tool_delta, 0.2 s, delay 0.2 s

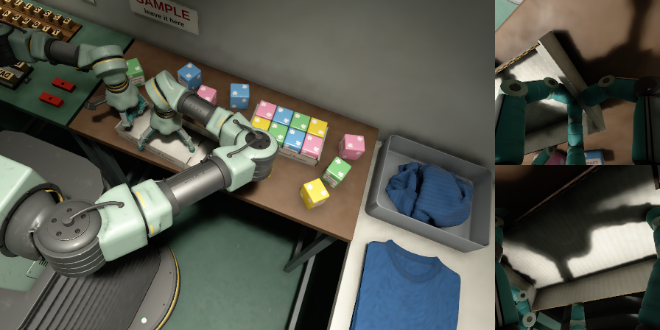R -165 886 522, -11 99 6, 5 6 -100, 142, tips 0 -85 144, 76 44 143, -75 44 144. L -282 883 582, 1 100 0, -89 1 45, 6, tips 0 13 118, 7 -7 126, -7 -7 126. Base. Camera 907, 8 90 44, 100 -9 0

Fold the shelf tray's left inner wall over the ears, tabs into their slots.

R500501508502496499499t500501501i490494505m498500500 L502501513497501500494t500494509i490510492m510510491 B500500500
